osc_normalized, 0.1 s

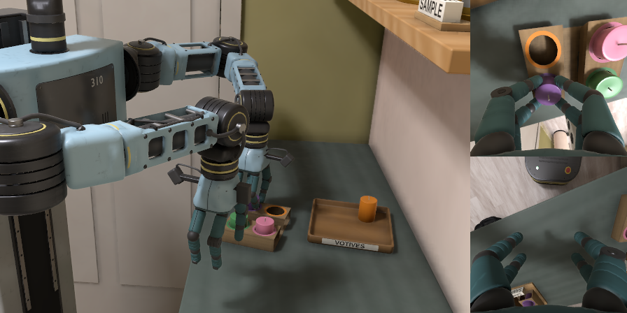R 427 -27 117, 0 2 -100, -7 100 2, 74, tips 19 -45 131, 19 45 131, -19 44 131, -19 -44 131. L 350 265 52, 0 0 -100, 3 -100 0, 15, tips 19 15 130, 19 -16 130, -19 -17 130, -19 16 131. Base. Camera 785 -687 593, -41 82 -39, 89 46 3

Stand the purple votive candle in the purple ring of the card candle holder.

[0.000, 0.000, 0.000, 0.000, 0.000, 0.000, -0.33, 0.000, 0.000, 0.000, 0.000, 0.000, 0.000, 0.000, 0.000, 0.000, 0.000, 0.000, 0.000, 0.000, 0.000, 0.000, 0.000, 0.000, 0.000, 0.98, 0.000, 0.000, 0.000, 0.000, 0.000, 0.000, 0.000, 0.000, 0.000, 0.000, 0.000, 0.000, 0.000, 0.000, 0.000]
